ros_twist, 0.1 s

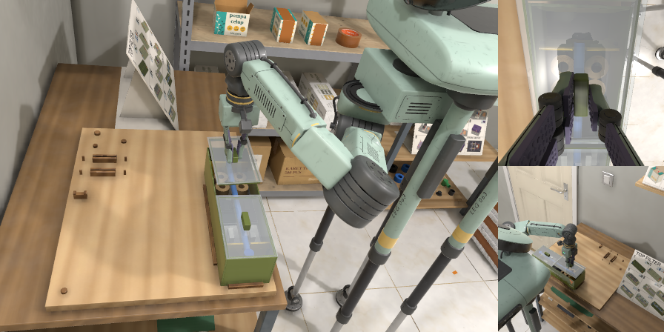R 520 -11 166, -5 0 -100, -100 -2 5, 13. Base. Camera 730 754 779, -24 -74 -63, -97 18 16

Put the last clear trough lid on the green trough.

twist: {linear: {x: -0.002, y: 0.014, z: -0.024}, angular: {x: -0.01, y: -0.01, z: -0.08}}
gripper: {position: 0.000}
cmd_vel: {linear: {x: 0.000, y: 0.000}, angular: {z: 0.00}}
